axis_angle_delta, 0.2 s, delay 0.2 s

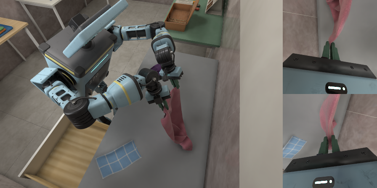R 607 -73 1109, 47 -3 -88, 79 47 40, 12. L 610 86 1107, 46 -2 -89, -89 4 -46, 5. Base. Camera 705 -457 1792, -30 49 -82, 88 47 -4

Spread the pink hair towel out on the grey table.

right position: 0.2 3.8 9.2; rotation: -0.52 -0.79 0.33 21.2; gripper: 0.8
left position: 1.1 3.9 9.2; rotation: -0.09 -0.99 -0.11 17.9; gripper: 0.5
base: 0.0 0.0 0.0
